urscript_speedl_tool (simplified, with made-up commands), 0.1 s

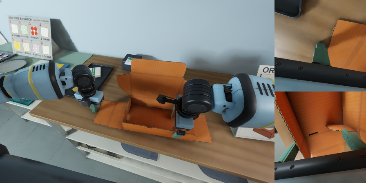R 162 427 252, 3 97 23, 18 -23 96, 110. L -216 479 347, -4 100 -1, 98 4 -19, 0. Base. Camera 491, 0 71 70, 100 0 0

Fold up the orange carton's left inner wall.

right: speedl(in_tool([0.000, 0.000, 0.000, 0.00, 0.00, 0.00]), a=5)
right: rq_move(0)
left: speedl(in_tool([0.000, 0.000, 0.000, 0.00, 0.00, 0.00]), a=5)
left: rq_move(255)
set_base([0.000, 0.000, 0.00])
